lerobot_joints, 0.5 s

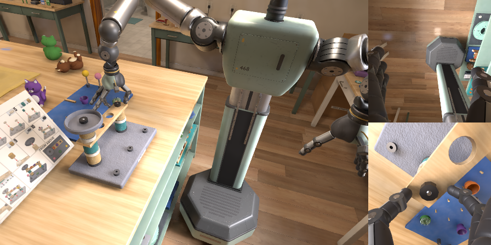R joints 33 118 -52 121 -66 13 149, 273 -556 1026, -1 1 -100, 72 -70 -2, 54, tips 0 -37 145, 23 99 133, 0 35 147, -23 102 129. L joints 143 49 -127 128 -74 29 -107, 415 250 1151, 0 0 -100, 0 -100 0, 126, tips 0 76 145, 23 -74 147, 0 -74 147, -23 -74 147. Torso joints 803. Base. Camera 980 -34 1611, -75 -22 -63, -33 94 7
{"right_j1.pos": 33.5, "right_j2.pos": 117.7, "right_j3.pos": -52.0, "right_j4.pos": 121.5, "right_j5.pos": -65.5, "right_j6.pos": 12.6, "right_j7.pos": 148.8, "right_grip.pos": 43, "right_thumb_x.pos": 0.0, "right_thumb_y.pos": -36.7, "right_thumb_z.pos": 144.7, "right_index_x.pos": 23.0, "right_index_y.pos": 98.7, "right_index_z.pos": 132.8, "right_middle_x.pos": 0.0, "right_middle_y.pos": 35.1, "right_middle_z.pos": 146.7, "right_ring_x.pos": -23.0, "right_ring_y.pos": 102.1, "right_ring_z.pos": 129.4, "left_j1.pos": 142.6, "left_j2.pos": 48.5, "left_j3.pos": -126.9, "left_j4.pos": 128.4, "left_j5.pos": -74.1, "left_j6.pos": 28.8, "left_j7.pos": -107.0, "left_grip.pos": 100, "left_thumb_x.pos": 0.0, "left_thumb_y.pos": 75.7, "left_thumb_z.pos": 144.9, "left_index_x.pos": 23.0, "left_index_y.pos": -74.0, "left_index_z.pos": 146.6, "left_middle_x.pos": 0.0, "left_middle_y.pos": -74.0, "left_middle_z.pos": 146.6, "left_ring_x.pos": -23.0, "left_ring_y.pos": -74.0, "left_ring_z.pos": 146.6, "t1.pos": 803.2, "forward.pos": 0.0, "left.pos": 0.0, "turn_left.pos": 0.0}

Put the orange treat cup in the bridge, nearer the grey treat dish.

{"right_j1.pos": 32.1, "right_j2.pos": 119.5, "right_j3.pos": -46.4, "right_j4.pos": 119.4, "right_j5.pos": -69.8, "right_j6.pos": 16.4, "right_j7.pos": 142.0, "right_grip.pos": 44, "right_thumb_x.pos": 0.0, "right_thumb_y.pos": -37.0, "right_thumb_z.pos": 144.8, "right_index_x.pos": 23.0, "right_index_y.pos": 101.8, "right_index_z.pos": 129.5, "right_middle_x.pos": 0.0, "right_middle_y.pos": 35.5, "right_middle_z.pos": 146.8, "right_ring_x.pos": -23.0, "right_ring_y.pos": 102.2, "right_ring_z.pos": 129.3, "left_j1.pos": 142.6, "left_j2.pos": 48.4, "left_j3.pos": -126.9, "left_j4.pos": 128.4, "left_j5.pos": -74.1, "left_j6.pos": 28.8, "left_j7.pos": -107.0, "left_grip.pos": 100, "left_thumb_x.pos": 0.0, "left_thumb_y.pos": 75.7, "left_thumb_z.pos": 144.9, "left_index_x.pos": 23.0, "left_index_y.pos": -74.0, "left_index_z.pos": 146.6, "left_middle_x.pos": 0.0, "left_middle_y.pos": -74.0, "left_middle_z.pos": 146.6, "left_ring_x.pos": -23.0, "left_ring_y.pos": -74.0, "left_ring_z.pos": 146.6, "t1.pos": 803.2, "forward.pos": 0.0, "left.pos": 0.0, "turn_left.pos": 0.0}
